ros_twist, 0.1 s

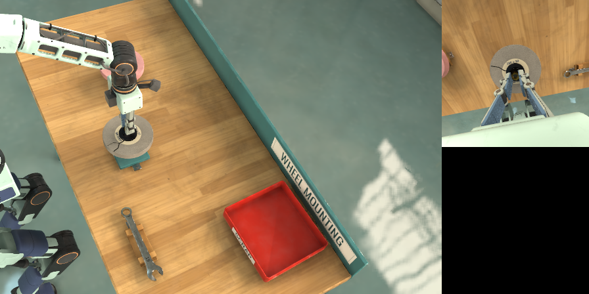R 440 -128 153, 1 0 -100, -6 -100 0, 18. Camera 108 -882 1324, 38 40 -83, 84 -53 13

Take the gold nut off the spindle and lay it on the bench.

twist: {linear: {x: 0.000, y: 0.000, z: 0.000}, angular: {x: -0.04, y: 0.01, z: 2.17}}
gripper: {position: 0.000}
